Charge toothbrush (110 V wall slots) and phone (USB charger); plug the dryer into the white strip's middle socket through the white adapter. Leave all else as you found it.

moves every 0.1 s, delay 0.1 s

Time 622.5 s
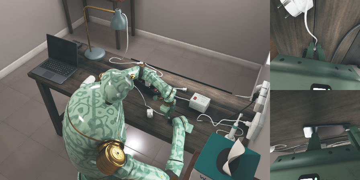C544 R569803478530581550414500551000e532779385 L544805501503600498564500577011e503758562

L502499499
hold
hold
L501498499
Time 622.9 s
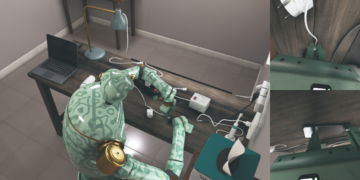C544 R569803478530581550414500551000e532779385 L544805501503600498564500577011e503758562

hold
L500498498
L500499497
L500499496499501500500
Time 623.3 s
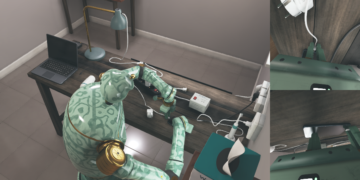C544 R569803478530581550414500551000e532779385 L544805501503600498564499577011e504758562

L500499497499502500500
L500499498498504499500
L501499498498505499500
L501499498498506499500
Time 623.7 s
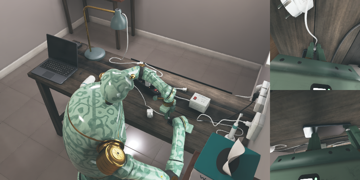C544 R569803478530581550414500551000e532779384 L544805500504600497567500575011e503759563

R500510500 L502499499498505499500
L502499499498505498500
L503500500
hold
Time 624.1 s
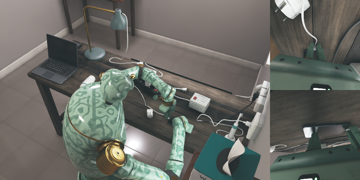C544 R569803478530581550414500551000e532779384 L544805500505600495572500570011e502760563

L503500500
hold
hold
L503500499
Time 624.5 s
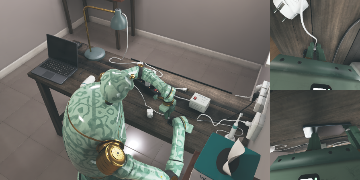C544 R569803478530581550414500551000e532779384 L545805500505600495572500569011e502760563

L504500498
L505500497
L505500497499500499500
L505500497
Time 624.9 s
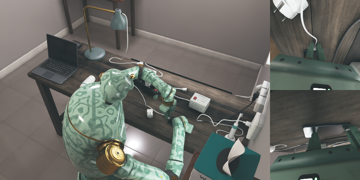C544 R569803478530581550414501551000e532779384 L545805500504600496572500569011e503760563

hold
R499511501 L505500497
hold
hold
